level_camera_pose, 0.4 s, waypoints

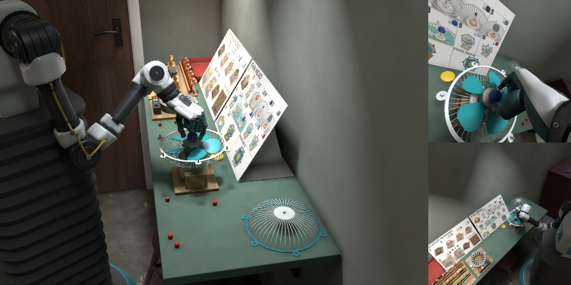R -73 673 1220, 0 100 0, 96 0 -26, 25, tips 14 19 124, 15 74 125, 6 45 65, -10 42 58, -22 41 52. Base. Camera 848, 0 50 87, 100 1 0
R482668555500600500596500474025t500500500i500500500m500500500r500500500l500500500 B500500500

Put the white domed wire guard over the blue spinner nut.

R482664555500600500597500474028t501498500i500502500m500500508r500499506l500499506
